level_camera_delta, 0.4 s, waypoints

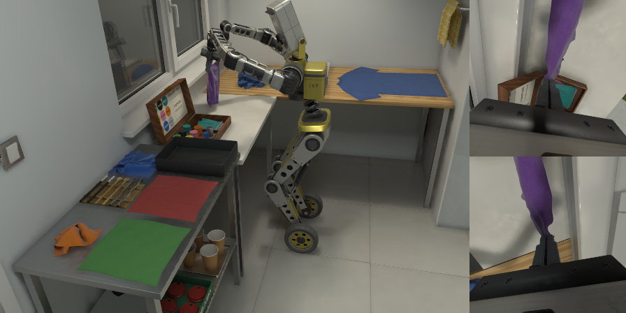R -138 660 2496, -30 95 7, -92 -30 25, 2. L -192 660 2299, -29 95 9, 92 30 -25, 2. Base. Camera 959, -3 48 88, 100 5 0

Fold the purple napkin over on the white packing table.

R493484504503500504499 L493485499500500505499 B500500500
